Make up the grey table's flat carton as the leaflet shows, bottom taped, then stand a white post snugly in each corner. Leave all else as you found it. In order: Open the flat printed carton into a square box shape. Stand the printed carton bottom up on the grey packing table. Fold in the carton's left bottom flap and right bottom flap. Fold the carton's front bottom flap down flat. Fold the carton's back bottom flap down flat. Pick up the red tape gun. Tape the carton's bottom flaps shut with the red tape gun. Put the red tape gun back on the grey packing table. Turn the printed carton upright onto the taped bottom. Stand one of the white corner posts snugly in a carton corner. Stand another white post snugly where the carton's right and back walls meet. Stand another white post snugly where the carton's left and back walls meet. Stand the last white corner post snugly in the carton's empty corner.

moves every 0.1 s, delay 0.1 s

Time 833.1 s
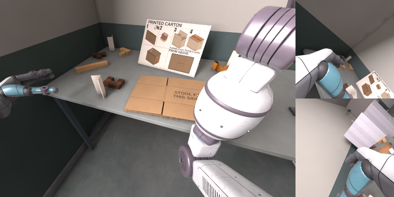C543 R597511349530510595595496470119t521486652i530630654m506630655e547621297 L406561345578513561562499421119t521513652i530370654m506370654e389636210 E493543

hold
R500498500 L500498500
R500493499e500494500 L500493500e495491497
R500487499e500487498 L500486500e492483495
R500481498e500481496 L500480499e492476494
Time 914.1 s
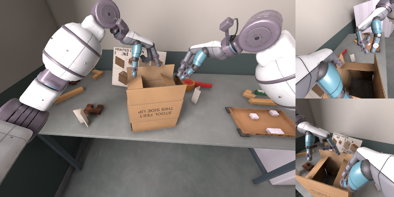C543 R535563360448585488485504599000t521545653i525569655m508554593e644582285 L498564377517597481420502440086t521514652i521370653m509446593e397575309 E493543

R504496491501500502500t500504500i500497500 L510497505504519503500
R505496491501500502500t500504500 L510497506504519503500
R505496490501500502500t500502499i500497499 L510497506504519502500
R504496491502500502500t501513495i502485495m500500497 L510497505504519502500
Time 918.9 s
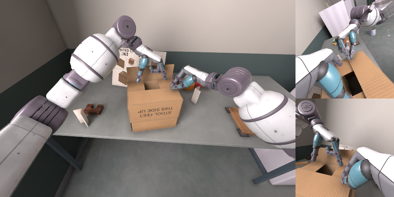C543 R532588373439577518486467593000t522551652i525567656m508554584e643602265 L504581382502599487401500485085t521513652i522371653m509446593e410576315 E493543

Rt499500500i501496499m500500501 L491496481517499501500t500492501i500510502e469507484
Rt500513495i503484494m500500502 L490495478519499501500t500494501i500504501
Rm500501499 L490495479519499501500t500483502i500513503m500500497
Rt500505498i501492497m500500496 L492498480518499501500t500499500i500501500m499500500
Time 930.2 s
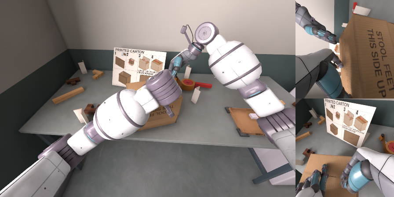C543 R526582382454567443483557580000t519544652i527559653m509554585e618585311 L492590368434565539450501413069t520503653i521381654m509446593e421610299 E493543

R504492503 Lt520480501
Li505509502
Lt521481501
R500502503
hold
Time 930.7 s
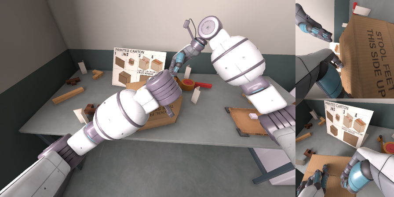C543 R528579382454567442483557580000t519544652i527559653m509554585e618583312 L492590368434565539450501413067t520502653i521382655m509446593e421610299 E493543

Ri500505501
R501502503 Lt522482501
hold
Li505508502
hold
Lt523483501i505507502
Re503496499 Li505507501
Re510487499
R500502503e518478498
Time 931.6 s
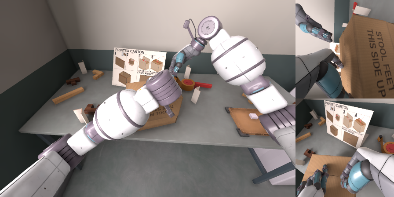C543 R528579382454567442483557580000t519544652i527559653m509554585e618582312 L492590368434565539450501413067t521501653i522383655m509446593e421611299 E493543

Re520473498 Li504506501
Re520471497 Lt523484500
Re518471497
Re516471497
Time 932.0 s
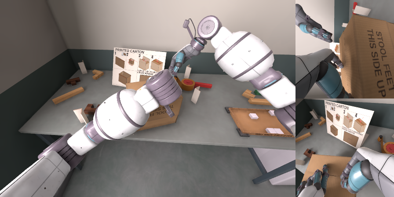C543 R528579382454568442483557580000t519544652i527559653m509554585e626572311 L492589368434564539450501413067t521501653i522383655m509446593e421610299 E493543

Re515472496 Lt524485501
Re513472497
Re512472497 Li504506502
Re510471498
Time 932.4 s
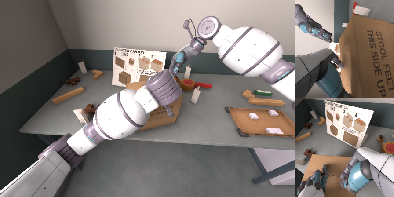C543 R528579382454567442483557580000t519544652i527559653m509554585e631560310 L492590368434564539450501413067t521501653i522383655m509446593e421610299 E493543

Re509473497 Li504505501
Re507474498
Re506474498 Lt523486501
Re505474498
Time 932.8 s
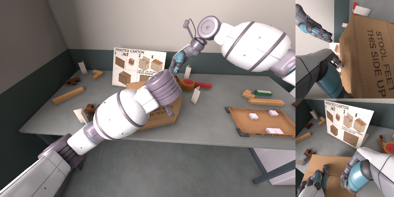C543 R528579382454567442483557580000t519544652i527559653m509554585e635548309 L492589368434564539450501413067t521501653i522383655m509446593e421610299 E493543

Re504473498 Lt523487500i504504501
Ri499505501e503478498
hold
hold
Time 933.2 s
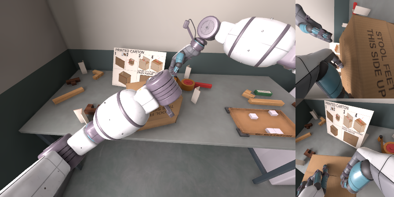C543 R528579382454567442483557580000t519544652i527559653m509554585e637538309 L492590368434565539450501414067t521501653i522383655m509446593e421610299 E493543

hold
Rt502500500i500508502 Lt523488501
Rt501490502i499518504m500499509
Rt501475504i499544506m498504535 Li504503502
Rt501455502i502557501m497543562
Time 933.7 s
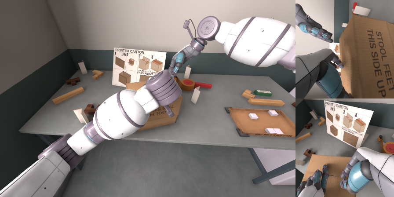C543 R528579382454568443484557580002t520538653i527567656m509553592e637538309 L492590368434565539450501414067t521502653i522383655m509446593e421610299 E493543

Rt501453497i504553496m498574555
Ri504531495m499567529 Lt523489501
Rt501484496i502518495 Li504502500
Rm500512499
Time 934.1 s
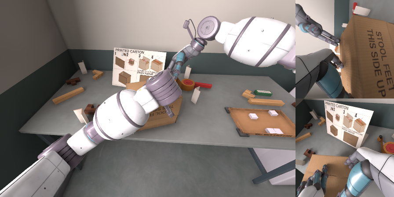C543 R528579382454568443484557580115t521489652i530625655m506623655e637538309 L492590368434565539450501414066t521501653i521383656m509446593e421610299 E493543

Rm500507500 Li504501500
Rt500503501i500500501m499501500 Lt523490500
R511500512501501500500t500510502i500492502m499496500
R527496525505503498500t500513502i500488502m499492500
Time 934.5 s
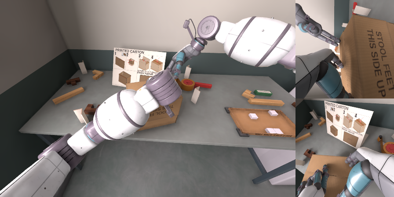C543 R528579383454568443484557581119t521487652i530630653m506626655e637538309 L492590368434565539450501413067t521501653i522383655m509446593e421610299 E493543

R539492535508505497500t500513501i500489501m500489500e508492492 Lt523491500
R542491537509505496500t500511500i500494499m500489500e507491493
R542493537509505496500t500510500i500495499m500489500e506493494 Lt523491501i504501501
R541495537509506496500t500510500i500493499m500490500e506496494
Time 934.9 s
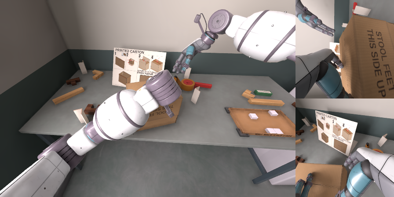C543 R544575396453575454491548587090t521503654i530615655m506613655e639535306 L492590368434565539450501414067t520502653i521383655m509446593e421610299 E493543

R542497538509506496500t500510500i500491500m500489500e504497496 Li504500500
R542499538509505496500t500510500i500490500m500489500e504498495
R541500538510505496500t500509500i500489500m500489500e503497497 Lt523492500
R541502537510506495500t500509500i500490500m500494500
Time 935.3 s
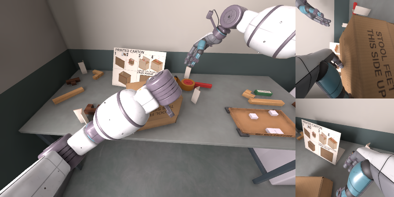C543 R563573413455584469501535594062t521517654i530602655m506597655e641533304 L492590368434565539450501413067t521502653i521383654m509446593e421610299 E493543

R541502537509506495500t500508500i500490500m500495500
R541502537509506496500t500501499i500497499 Li503499501
R540507537509505496500t501514497i500490498m500491498 Lt522492501
R539513535509505496500t500501500i500497500m500498500e498502503
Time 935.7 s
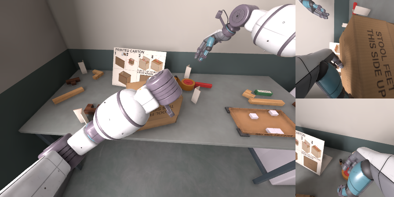C543 R579573426457589482510524597050t521523653i530594654m506592655e641534304 L492589368434565539450501414067t521502653i521383655m509446593e421610299 E493543

R535521533508505496500t500502500i500498500m500499500 Li504499500
R532528531508505496500t499496501i500501501m500502501 Lt522493500
R529538528507504496500m500501500 Li504498500
R528543527507504497500
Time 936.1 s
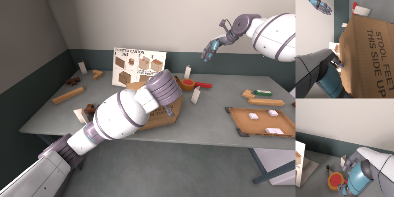C543 R593582439462592495517512598044t521526653i530590654m506590654e640536306 L492590368434565539450501414067t520501653i521383655m509446593e421610299 E493543

R526546526507504497500t500499500e495517505
R525547525506504497500e493516505 Lt522493501i504498500
R520548521505503497500e492517506
R514552516504502498500e492521505
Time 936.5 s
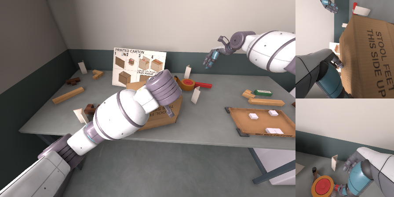C543 R605599449465594505522504597045t521525653i530590655m506591654e637543308 L492590368434565539450501414067t520502653i521383655m509446593e421610299 E493543

R508556510e492523505 Li504497500
R503558506e492523503
R500546503
R500524502
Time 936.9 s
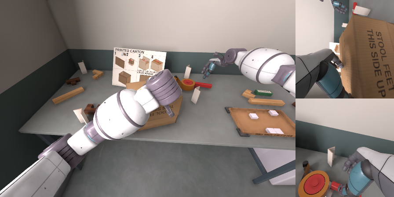C543 R608621452467594507523501597045t521525653i530590655m506591654e633552310 L492589368434565539450501413067t520501653i521383655m509446593e421610299 E493543

Lt522494500
hold
Li505497500
hold
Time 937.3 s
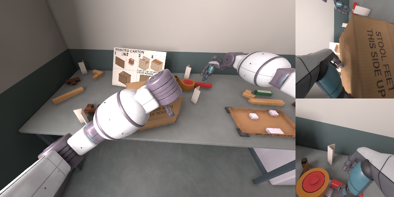C543 R608623452467594508523500597045t521525653i530590655m506591654e633554310 L492589368434565539450501413067t520501653i521382655m509446593e421610299 E493543

Li505497500
R500504502
hold
Lt521494501
hold
Lt521493501
R499506501t500502500i500497500m500498500
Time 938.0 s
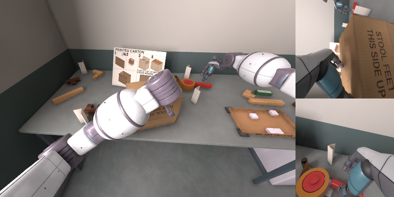C543 R608624452467594508523500597045t521525653i530590655m506591654e633554310 L492589368434565539450501413067t520501653i521382654m509446593e421610299 E493543

R499517501t500505500i500495500m500495500
R499529501500501500500i500495500 Lt521494500
R499533501t500504500i500495500m500495500
R500531502t500503500i500495500m500495500
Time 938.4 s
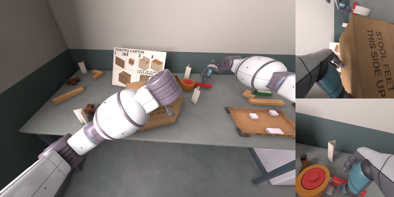C543 R607631452467594508524500597036t521530653i530585655m506586654e632557310 L492589368434565539450501413067t520501653i522382654m509446593e421610299 E493543

R501528502t500503500
R501526502t500504500 Lt521494501i504497501
R500517502t500501500i500498500
Rt500506499i500496499m500498500 Li504497500
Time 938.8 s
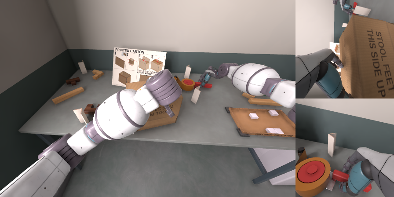C543 R607641451467594508524500597028t521533653i530581655m506582654e629563311 L492589367434565539450501414067t520501653i521382655m509446593e421610299 E493543

Rt500499500i500500499m500501500
Rt500501500i500502500m500500501
Rm500501500
Rt500499501m500499500
Rt500502500i500497500m500496499
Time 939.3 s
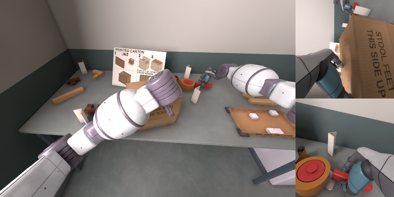C543 R607641452467594508524500597027t521535653i530581655m506581655e629563311 L492589368434565539450501413067t520501653i521381655m509446593e421610299 E493543

Rt500505500i500495500m500495500
Ri500495500m500495500
Rt500504500i499500500m500495500 Li504498499
Rt500502499i500498499m500499499
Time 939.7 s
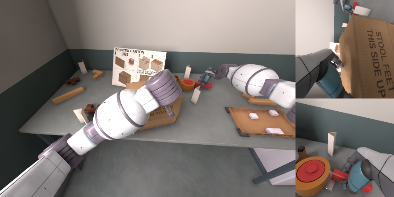C543 R607641452467594508524500597020t521537653i530578655m506577655e629563311 L492589368434565539450501413067t520501653i521381655m509446593e421610299 E493543

Rt501508498i500495499m500499499 Lt521495500
Rt501513496i500492498m500497498
Rt501514496i500492497
Ri500491497m500495498 Lt520495501i503499501
Lt520494501
hold
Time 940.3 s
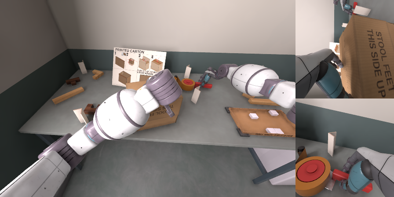C543 R607641452467594508524500597017t522539653i530577654m505577654e629563311 L492589368434565539450501413068t520502653i521381654m509446593e421610299 E493543

Li504499501
hold
Li504499500
Re500496501
R499501501
hold
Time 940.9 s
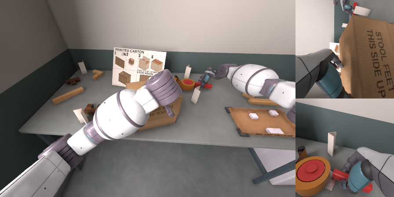C543 R607641452467594508524500597017t522539653i530577654m505577654e629562311 L492589368434565539450501414068t520502653i521382655m509446593e421610299 E493543

hold
hold
R496486503499500499500
R491470504499500497500
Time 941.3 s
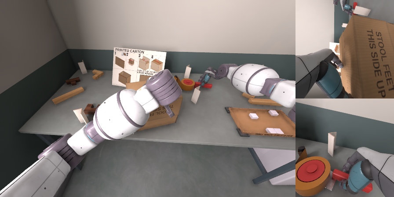C543 R607641451467594508524500597017t522539653i530577654m505576654e629562311 L492590368434565539450501414068t520502653i521382654m509446593e421610299 E493543

R486459506499500497500
R484460505499500497500
R482462506499500497500e499478505 Li504500501
R480465507498499497500e495479507
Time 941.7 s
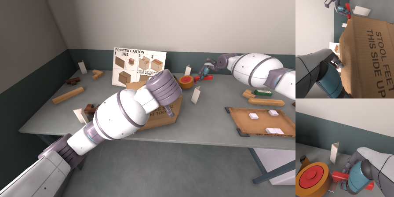C543 R601625453472596508525499597018t521538653i530575654m505576653e631555312 L492590368434565539450501414068t520502653i521382654m509446593e421610299 E493543

R476467508498499497500e492481509
R474470508498500497500e490484510
R471471509499500498500e489485510
R469473510499500498500e485486514
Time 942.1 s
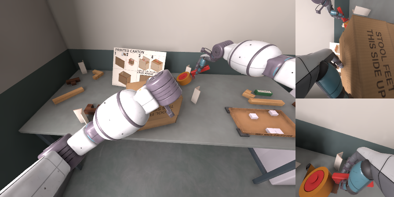C543 R592611455476597506524500597018t521538653i530575654m505576654e628547315 L492590368434565539450501414068t520502653i521382655m509446593e421611299 E493543

R467477510499500497500e483487514
R465479511499500497500e479488517 Li505500500
R463482511499500497500e477489517
R464485511498500497500e475490516
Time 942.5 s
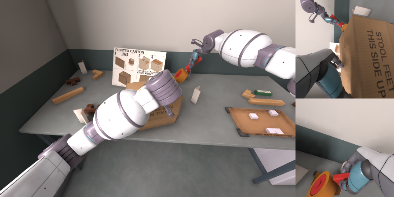C543 R578601459480598505524500597017t521538653i530575654m505576653e621541321 L492590368434565539450501414068t520502653i521382655m509446593e421611299 E493543

R470486509e479491514
R479486507499500499500
R491491505
R497496503
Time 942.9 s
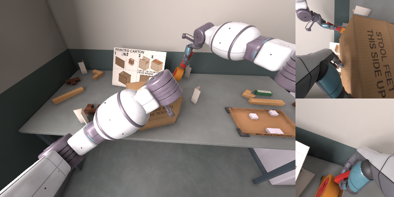C543 R566594462483599504524500597017t521538653i530576654m505576653e612537327 L492590368434565539450501413068t520502653i522381654m509446593e421610299 E493543

hold
hold
R500478502t502519494i499491497m501495499
R500455502t504530489i499483494m501491497 Lt520494501
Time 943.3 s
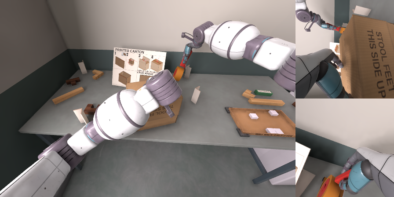C543 R566594461483599504524500597017t521538653i530576654m505576653e612537326 L492590368434565539450501413068t520502653i521382654m509446593e421610299 E493543

R500440502t505537485i499478492m501489496e498473500 Li504500501
R500444501t505537485e497473499
R500445502i500477491m501488496e494473501
R500446502e492476502 Lt520495500
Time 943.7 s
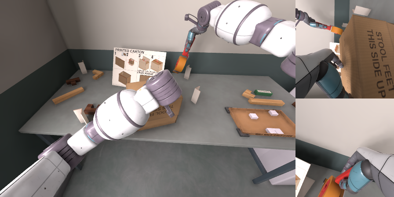C543 R567570462483598504524500597016t522540653i529576654m506576654e612528327 L492590368434565539450501413068t520502653i521382655m509446593e421610299 E493543

R500444502e490475503
R500445502e488474502
R500445502e486474503
R499447501e486475502
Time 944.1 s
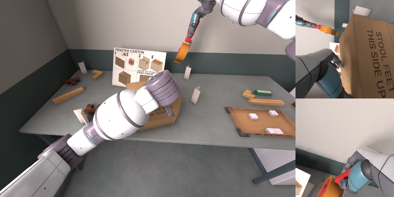C543 R567547462483598504524500597016t522540653i529576654m506576654e608518327 L492590368434565539450501414068t520502653i521382655m509446593e421610299 E493543

R499453499500497500500e489477500
R500458497500495499500 Lt520494501
R499468495500492499500
R498476492500489499500 Lt520493501
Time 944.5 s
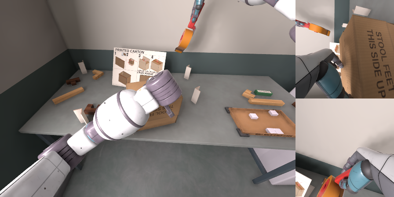C543 R566527460484599504519500598016t522540653i529576654m506576654e604508327 L492590368434565539450501414068t520502653i521382655m509446593e421610299 E493543

R499485489500486498500
R499491486501484498500
R497496485500482498500 Lt520493501i504501500
R498498484500481498500
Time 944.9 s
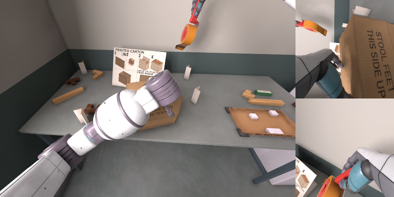C543 R565521454486599502498498600016t522540653i529576654m506576654e607507326 L492590368434565539450501414068t520502653i521382655m509446593e421610299 E493543

R496499484500481498500e513503493 Lt520492501
R497500483500481498500e514503493 Le495505494
R497498483501481498500e511502495
R498499483501480499500 Lt520491501
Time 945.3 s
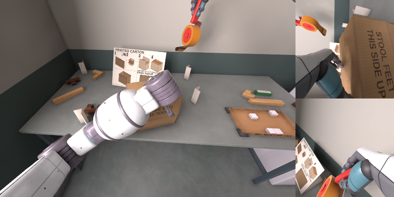C543 R564520446490600500471497596016t522540653i529576654m506576654e613508323 L492590368434565539450501413068t520502653i521381654m509446593e421610299 E493543

R498498484501480499500
R497499484501481499500 Li505502501
R497499483501481498500
R497499483501481498500
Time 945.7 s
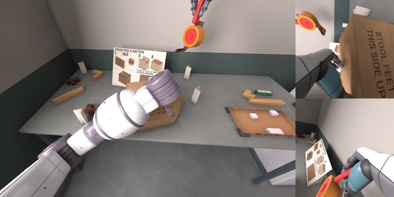C543 R563518437493600502443495582016t522540653i529576654m506576654e618511320 L492590368434565539450501413068t520502653i521381654m509446593e421610299 E493543

R497499483501481499500 Lt521490501
R497499483501481499500e504502498 Lt520490501
R498499483501481499500e503500499
R497498483501481499500e502501499 Li505502502
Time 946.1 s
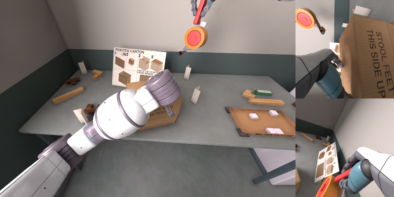C543 R562518430495600503425494565016t522540653i529576654m506576655e620513319 L492590368434565539450501413068t520502653i521381654m509446593e421610299 E493543

R497499483501480499500e501503500
R497499483501480499500e501503500
R497499483501481500500e501503500 Lt520490501
R498500483501481500500e501504499 Li504502501
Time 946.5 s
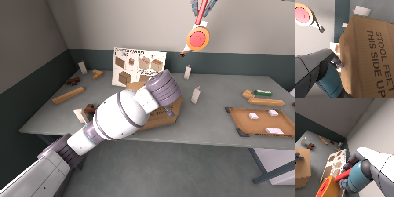C543 R561517422495600506409493542016t522540653i529576654m506576655e622514318 L492590368434565539450502413067t520501653i521382655m509446593e421610299 E493543

R498499483502481500500t503536484m500488494
R498499484502481500500 Lt521489501
R498499484501481500500
R498499483501480500500 Li505503500
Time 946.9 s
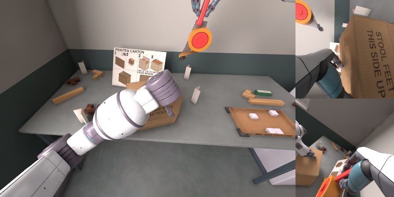C543 R560516414493599509402492515016t522540653i529576654m506576654e623516318 L492590368434565539450501413067t520501653i521381655m509446593e421610299 E493543

R498499483501480500500
R498500484501481500500 Li504503500
R500502484501482501500e501501499
R505506483501484503500
